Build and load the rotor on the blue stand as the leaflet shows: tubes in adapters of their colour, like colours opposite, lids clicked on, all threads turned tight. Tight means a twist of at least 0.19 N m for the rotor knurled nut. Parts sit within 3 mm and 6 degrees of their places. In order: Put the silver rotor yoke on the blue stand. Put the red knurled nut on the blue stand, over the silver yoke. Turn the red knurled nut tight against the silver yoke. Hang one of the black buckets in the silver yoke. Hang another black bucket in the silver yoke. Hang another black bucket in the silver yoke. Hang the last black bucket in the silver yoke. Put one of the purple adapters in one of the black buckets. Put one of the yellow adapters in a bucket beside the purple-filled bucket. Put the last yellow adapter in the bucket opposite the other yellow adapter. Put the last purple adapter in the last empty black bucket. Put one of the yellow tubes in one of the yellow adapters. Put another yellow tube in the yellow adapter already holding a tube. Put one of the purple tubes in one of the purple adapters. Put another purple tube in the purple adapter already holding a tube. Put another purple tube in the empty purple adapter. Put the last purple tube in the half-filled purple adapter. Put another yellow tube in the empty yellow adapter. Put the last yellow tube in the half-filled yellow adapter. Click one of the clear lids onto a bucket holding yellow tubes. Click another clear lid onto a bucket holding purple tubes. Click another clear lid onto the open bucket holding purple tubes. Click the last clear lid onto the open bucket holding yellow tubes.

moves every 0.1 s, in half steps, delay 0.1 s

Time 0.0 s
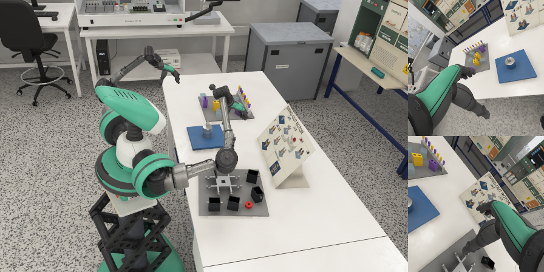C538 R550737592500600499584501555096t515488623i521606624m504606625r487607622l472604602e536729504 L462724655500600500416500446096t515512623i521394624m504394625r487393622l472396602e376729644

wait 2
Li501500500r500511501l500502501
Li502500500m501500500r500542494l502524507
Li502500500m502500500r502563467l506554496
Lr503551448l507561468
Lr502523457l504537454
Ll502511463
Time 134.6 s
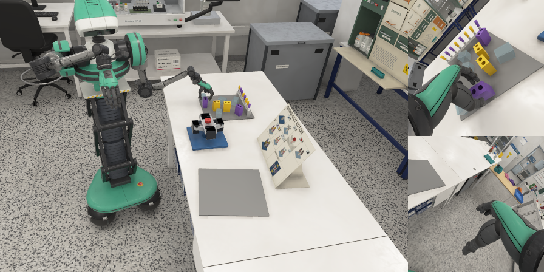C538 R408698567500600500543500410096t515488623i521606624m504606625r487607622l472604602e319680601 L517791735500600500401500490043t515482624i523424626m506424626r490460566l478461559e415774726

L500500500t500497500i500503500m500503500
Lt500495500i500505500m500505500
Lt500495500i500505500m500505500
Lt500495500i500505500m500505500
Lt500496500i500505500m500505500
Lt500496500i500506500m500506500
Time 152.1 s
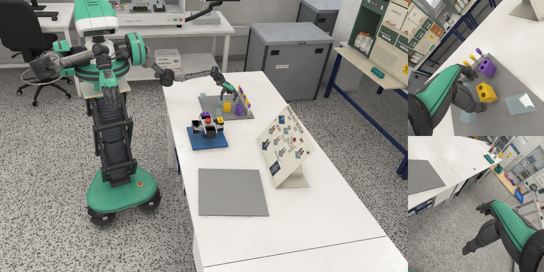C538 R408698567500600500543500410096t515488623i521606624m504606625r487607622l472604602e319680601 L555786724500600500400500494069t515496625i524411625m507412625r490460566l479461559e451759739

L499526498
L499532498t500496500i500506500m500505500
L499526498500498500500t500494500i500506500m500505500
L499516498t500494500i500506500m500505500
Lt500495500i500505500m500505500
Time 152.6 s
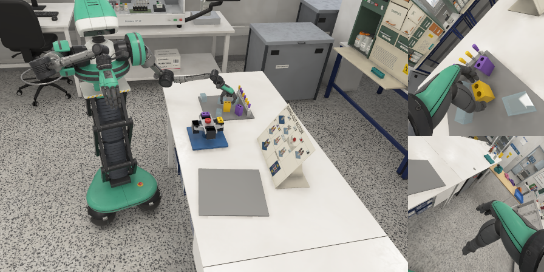C538 R408698567500600500543500410096t515488623i521606624m504606625r487607622l472604602e319680601 L555792723500600501400500494055t515490624i524420625m507419625r490460566l479461559e450760739

Lt500495500i500505500m500505500
Lt500496500i500504500m500505500
Lt500496500i500504500m500505500
Lt500501500i500499500m500505500
Lt500496500i499501500m500501500
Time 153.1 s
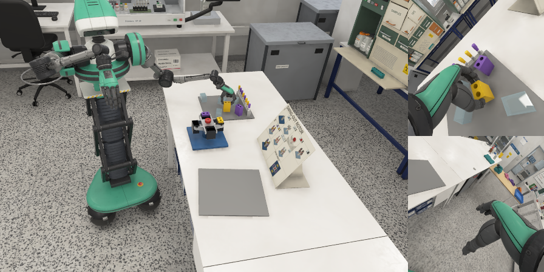C538 R408698567500600500543500410096t515488623i521606624m504606625r487607622l472604602e319680601 L555792723500600500400500493044t515485624i524426625m507425625r490460566l479461559e449760738

Lt500489499i499504500m500503499r500499498l500500498
Lt501482497i499508499m499506498r500500497
Lt501483497m499508498r500500497l501500497
Lt501482497i499510498m500510497r500500497
L500496500t501483497r500500497l501499497
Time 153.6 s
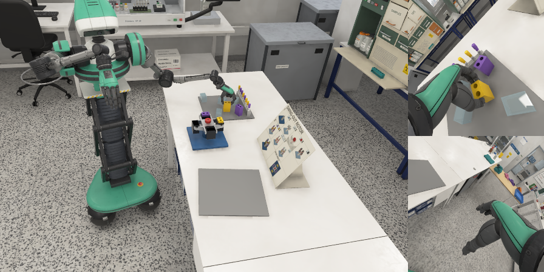C538 R408698567500600500543500410096t515488623i521606624m504606625r487607622l472604602e319680601 L555792723500600500400500493041t515482624i524425625m506425625r490460563l479461557e449760738

L500476500r500500497
L495452497500502500500r500500497l500500498e507492512
L478428482500512500500r500500497l500500498
L456420469500522500500
L436428454498532501500
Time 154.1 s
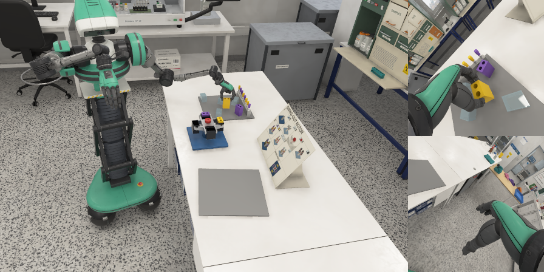C538 R409698567500600500543500410096t515488623i521606624m504606625r487607622l472604602e319680601 L552782721500600500400500499041t515483624i523426625m507426625r491460558l479460553e450759740

L424448446500538503500m499509498r499499499l500499499
L419464440500540503500
L419472440500540500500
L419476440498542501500r500499499l500499499
L419476440500542503500
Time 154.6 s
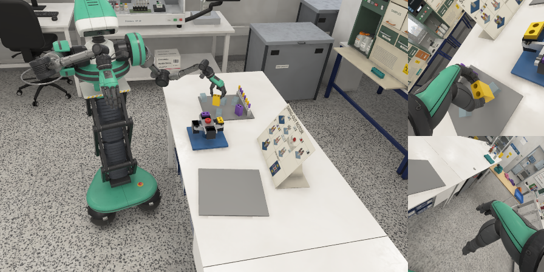C538 R408698567500600500543500410096t515488623i521606624m504606625r487607622l472604602e319680601 L533770707501600501405501531041t515483624i523426625m506426625r490459557l478459552e443762744

L419474437500542503500
L421476436500540503500r500498499
L425476435498540501500
L431476432498542501500
L434476430500542503500
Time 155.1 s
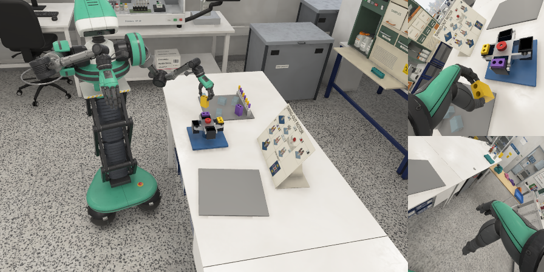C538 R408698567500600500543500410096t515488623i521606624m504606625r487607622l472604602e319680601 L514764690500600501422500562041t515483624i523426625m506426625r490457556l478458551e439764745

L440476425500542503500
L448476418498540501500
L457478413498540501500
L474480405500540500500
L490484397500540500500
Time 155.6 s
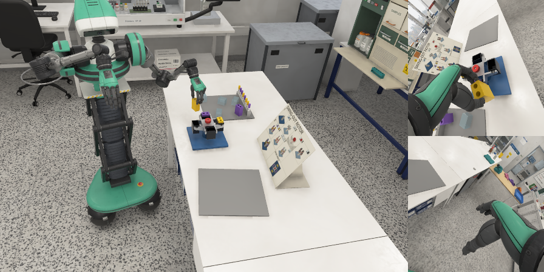C538 R408698567500600500543500410096t515488623i521606624m504606625r487607622l472604602e319680601 L500759670500600501449499586041t515483624i523426625m506426625r490457556l478458551e445762741

L505486390498538501500
L513488393498534501500
L516498412497528500500
L510510437497520500500
L506514466497510500500
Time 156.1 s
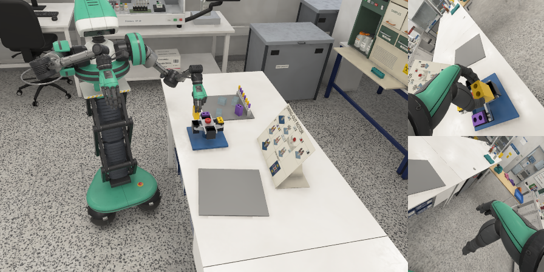C538 R409698567500600500543500410096t515488623i521606624m504606625r487607622l472604602e319680601 L502757645499600502476498597041t515483624i523426625m506426625r490457556l478458551e461754728

L501508489
hold
L500500500497500500500
hold
hold
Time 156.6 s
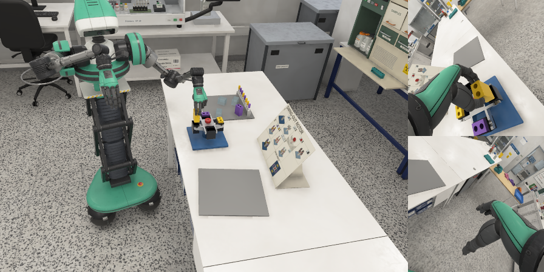C538 R408698567500600500543500410096t515488623i521606624m504606625r487607622l472604602e319680601 L502759642500600501479499598041t515483624i523426625m506426625r490457556l478458551e461753726

L496502498500502497500t500482497
L493506498
L493514498500502497500
L497522500
L500522500
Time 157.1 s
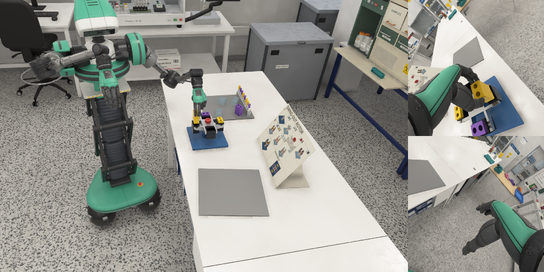C538 R408698567500600500543500410096t515488623i521606624m504606625r487607622l472604602e319680601 L502761642501600501480499598041t515483624i523426625m506426625r490457556l478458551e461754726

L501522502
L500534500
L500548500
L498554501
L498552501
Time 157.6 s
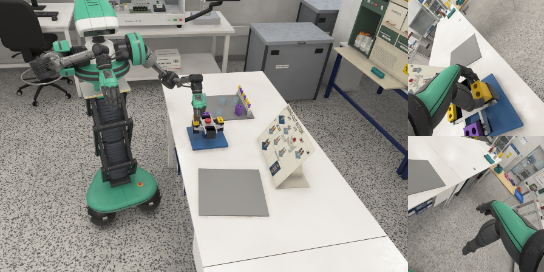C538 R408698567500600500543500410096t515488623i521606624m504606625r487607622l472604602e319680601 L502770642501600501480499598041t515483624i523426625m506426625r490457556l478458551e457757728

L500536503
L500518503
L500504503
hold
hold
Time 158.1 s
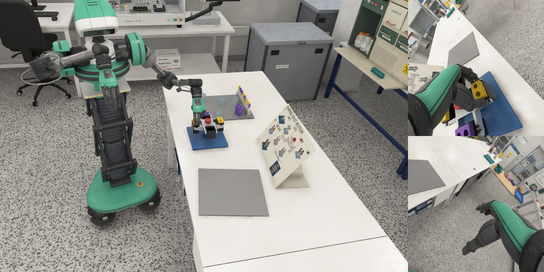C538 R408698567500600500543500410096t515488623i521606624m504606625r487607622l472604602e319680601 L502776642502600500480500598041t515483624i523426625m506426625r490457556l478458551e455759730

hold
Lt500491499i500505500m500505499
L498500501t500499500i500500501m500501500
L498498501t500501500i500499500m500499500
L498494501t500501500i500498499m500498500
L501478502t500502500i500498499m500498500
L508458506500498500500t500503500i500497500m500497500
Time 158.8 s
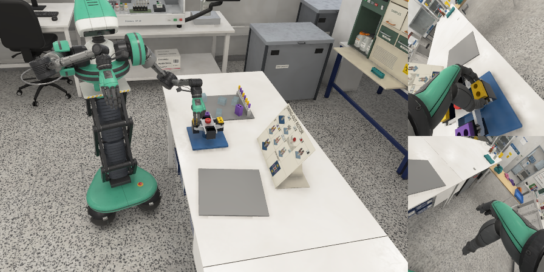C538 R408698567500600500543500410096t515488623i521606624m504606625r487607622l472604602e319680601 L501776643501600501480500598045t515485624i523424625m506424625r490457556l478458551e455759730

L532450520500492500500t500508500i500492500m500492500r500501504l501502502
L559452534500486500500t500512500i500487500m500487500l501503503
L579468546500482500500t500511500i500487500m500487500r500502507l500502505
L589484554500480500500i500492500
L593496556501478502500r500499503l500500502
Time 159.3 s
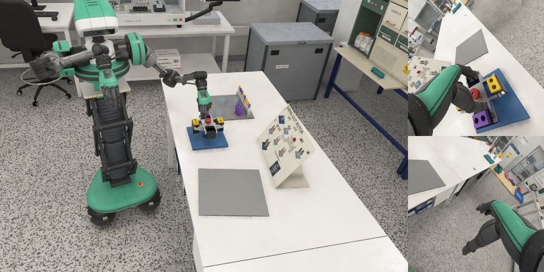C538 R408698567500600500543500410096t515488623i521606624m504606625r487607622l472604602e319680601 L512766649501600501472500596069t515496625i524411625m506411626r490459560l479461554e460754730

L591498554500478500500r500500502l501500502
L587502552500478500500r500500502
L583510551500480500500l500500502
L577522546500482500500r500501501l500500502
L567536541500484497500r500501501
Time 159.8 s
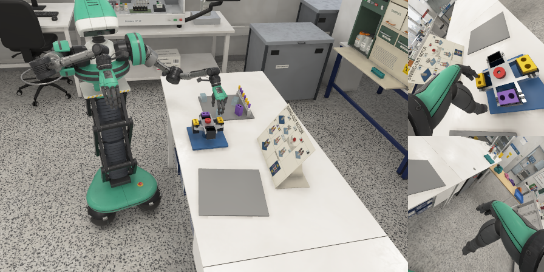C538 R408698567500600500543500410096t515488623i521606624m504606625r487607622l472604602e319680601 L535766663500600501455499589076t515499625i524408625m506408626r490459565l479461558e465749731

L551550530500486497500
L535558520502490499500
L519556510
L508546504
L501526502
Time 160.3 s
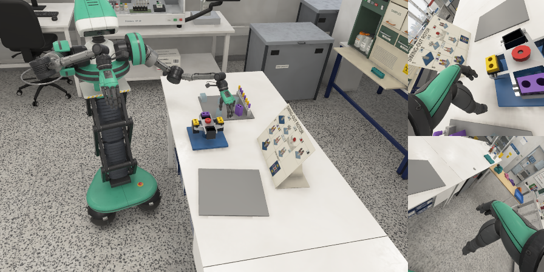C538 R408698567500600500543500410096t515488623i521606624m504606625r487607622l472604602e319680601 L547778670500600501446499584076t515499625i524408625m506408626r490460566l479461559e465748730

hold
hold
hold
hold
B498504500
B495510501
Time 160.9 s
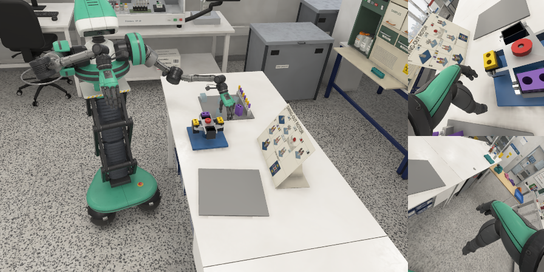C538 R408698567500600500543500410096t515488623i521606624m504606625r487607622l472604602e319680601 L547782670500600501446499584076t515499625i524408625m506408626r490460566l479461559e464749730

B491517502
B488524503
B485530503
B483534504
B481537504
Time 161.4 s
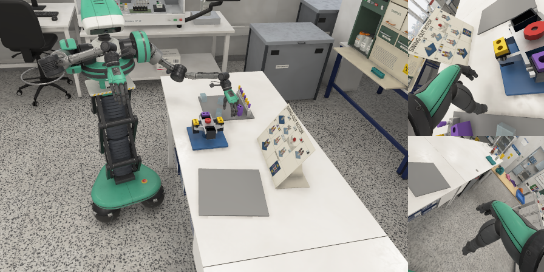C538 R417698577500600500544500410096t515488623i521606624m504606625r487607622l472604602e326680609 L555782682500600501445499583076t515499625i524408625m506408626r490460566l479461559e471749739

B480539505
B480539504
B480538504
B482535504
B484531504
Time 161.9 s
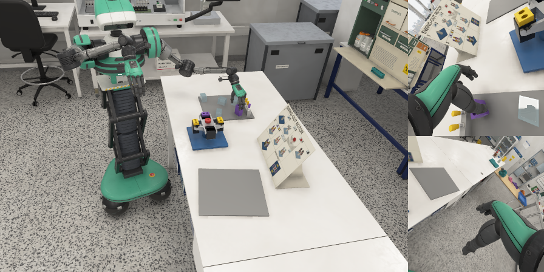C538 R432698596500600500545500411096t515488623i521606624m504606625r487607622l472604602e341680626 L569782703500600501444499583076t515499625i524408625m506408626r490460566l479461559e483749759

B487526503
B490519502
B495511502
hold
hold
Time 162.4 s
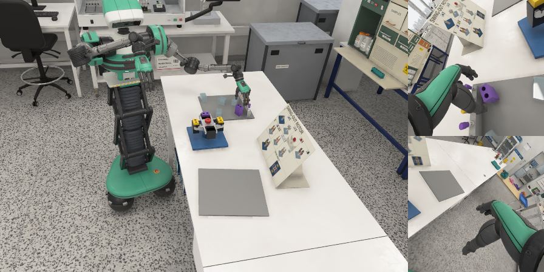C538 R441698606500600500546500411096t515488623i521606624m504606625r487607622l472604602e350680637 L576782714500600501443499582076t515499625i524408625m506408626r490460566l479461559e491749771

hold
hold
hold
L501514507
L499524506
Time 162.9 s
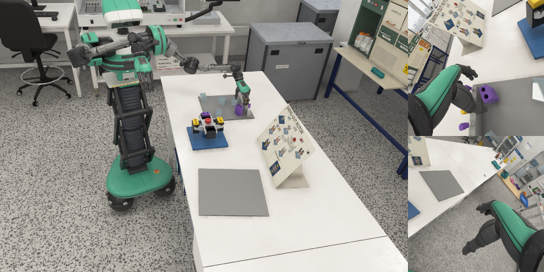C538 R440698606500600500546500411096t515488623i521606624m504606625r487607622l472604602e350680637 L576782713500600501443499582076t515499625i524408625m506408626r490460566l479461559e491749770

L498522504
L498512501
hold
hold
hold
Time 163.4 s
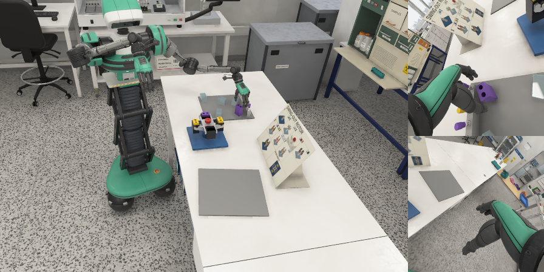C538 R440698605500600500546500411096t515488623i521606624m504606625r487607622l472604602e350680637 L575786714500600501443499582076t515499625i524408625m506408626r490460566l479461559e490750771

hold
hold
L499512498t500496500i500505500m500505500
L497526497497498500500
L497532497t500496500i500505500m500505500
L499526498t500496500i500505500m500505500
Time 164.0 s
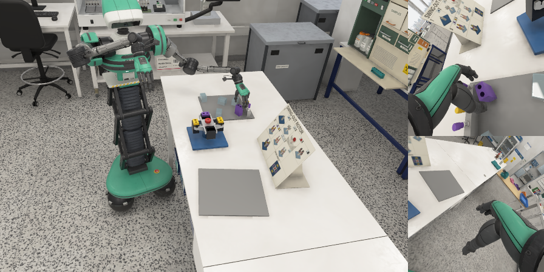C538 R440698606500600500546500411096t515488623i521606624m504606625r487607622l472604602e350680637 L575789714500600501443500582069t515496625i524412625m506411626r490460566l479461559e489751770

L499514498500500500500t500496500i500505500m500505500
Lt500496500i500505500m500505500
L500500500t500496500i500505500m500505500
Lt500496500i500505500m500505500
Lt500496500i500505500m500505500
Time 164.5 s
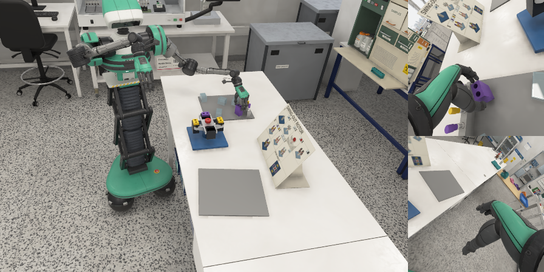C538 R440698606500600500546500411096t515488623i521606624m504606625r487607622l472604602e350680637 L575792714500600500442500582057t515491625i524419625m506419626r490460566l479461559e488752770

Lt500496500i500505500m500505500
Lt500496500i500505500m500506500
Lt500496500i500505500m500506500
Lt500495500i500505500m500506500
Li500501500m500502499
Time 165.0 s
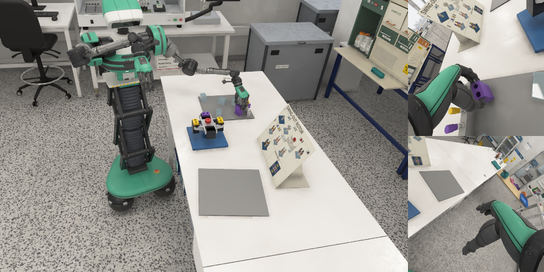C538 R440698606500600500546500411096t515488623i521606624m504606625r487607622l472604602e350680637 L575792713500600500442500582044t515486625i524426625m506426626r490460566l479461559e488752770

Lt501489498i500503499m500504498r500500498l500499498
Lt501482497i499506498m500507497r500500497l501500497
Lt501482497i499508498m500508497l501500497
L500496500t501482497i499510498m500510497r500500497l501499497
L499478498r500500497l501500498
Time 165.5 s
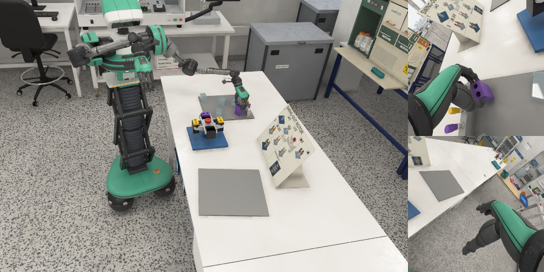C538 R440698606500600500546500411096t515488623i521606624m504606625r487607622l472604602e350680637 L575792714500600500442500582041t515484624i523427625m506427625r490460563l479461556e488752770

L498454494500498500500r500500497l500500498
L495432475500492500500i499509499r500500497l500500498
L490422454500484500500
L486430429500476500500r500499497l500499498
L482446412500472500500
